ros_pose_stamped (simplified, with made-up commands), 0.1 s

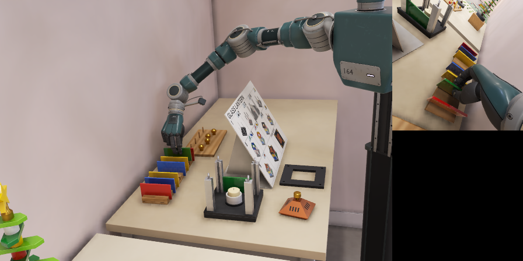R 435 -534 73, 0 0 -100, 71 70 1, 2, tips 15 38 124, 24 55 125, 7 55 125, -10 41 58, -21 41 53. Base. Camera 1082 775 714, -45 -81 -36, -85 52 -9
pose: {position: {x: 0.4350, y: -0.5338, z: 0.0728}, orientation: {x: 0.386, y: 0.923, z: 0.002, w: 0.001}}
gripper: {position: 0.0018}
thumb: {thumb_x: 0.0154, thumb_y: 0.0383, thumb_z: 0.1240}
index: {index_x: 0.0237, index_y: 0.0552, index_z: 0.1253}
middle: {middle_x: 0.0065, middle_y: 0.0551, middle_z: 0.1254}
ring: {ring_x: -0.0095, ring_y: 0.0411, ring_z: 0.0575}
little: {little_x: -0.0215, little_y: 0.0407, little_z: 0.0527}
base: {forward: 0.0000, left: 0.0000, turn_left: 0.000}

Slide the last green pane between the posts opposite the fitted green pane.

pose: {position: {x: 0.4447, y: -0.5238, z: 0.1097}, orientation: {x: 0.386, y: 0.922, z: 0.003, w: 0.002}}
gripper: {position: 0.0000}
thumb: {thumb_x: 0.0163, thumb_y: 0.0474, thumb_z: 0.1209}
index: {index_x: 0.0226, index_y: 0.0501, index_z: 0.1235}
middle: {middle_x: 0.0061, middle_y: 0.0502, middle_z: 0.1233}
ring: {ring_x: -0.0105, ring_y: 0.0420, ring_z: 0.0558}
little: {little_x: -0.0213, little_y: 0.0409, little_z: 0.0519}
base: {forward: 0.0001, left: 0.0002, turn_left: 0.000}
